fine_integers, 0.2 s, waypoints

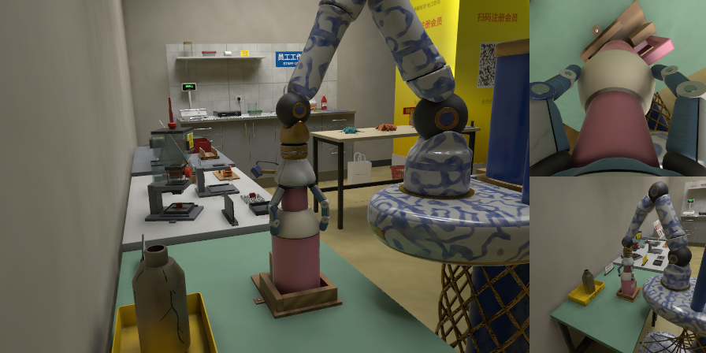R 387 -39 180, 0 0 -100, -89 -46 0, 107, tips 0 -64 147, 53 28 147, -54 28 147. Base. Camera 630 756 475, -21 -95 -22, -97 22 -4
38727,-3898,18013,26859,-16285,-26,10690,0,-6378,14679,5296,2769,14689,-5380,2835,14682,0,0,0

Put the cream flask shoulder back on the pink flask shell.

38766,-3871,18182,26612,-16594,42,10779,0,-6473,14675,5405,2829,14687,-5482,2896,14680,-7,-3,-1
